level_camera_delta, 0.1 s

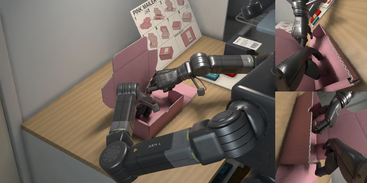R 81 1004 1359, -35 83 43, -90 -17 -41, 33, tips 15 14 109, 15 80 110, 6 44 74, -10 40 66, -21 39 59. L 20 1026 1226, -11 99 9, -54 2 -84, 40, tips 15 -21 124, 23 -74 125, 7 -77 125, -10 -40 66, -21 -39 60. Base. Camera 1044, 0 59 81, 100 0 0

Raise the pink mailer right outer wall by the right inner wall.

R481501504505504501501t500499501i500500500m500500500r500500500l501500499 L498517495498500500499t502501500i500503500m500500500r500500500l500500500 B500500500
